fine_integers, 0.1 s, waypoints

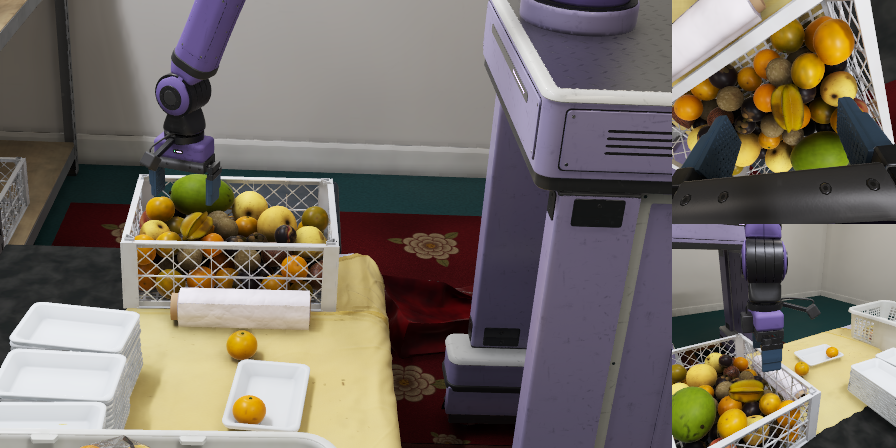R 883 -97 204, 0 1 -100, 95 -31 0, 94. Camera 683 1687 1055, -4 -89 -45, -100 2 5
88285,-9689,20439,-25393,-18415,-48,9400

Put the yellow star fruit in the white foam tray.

88063,-10239,20154,-25309,-18525,-32,7000
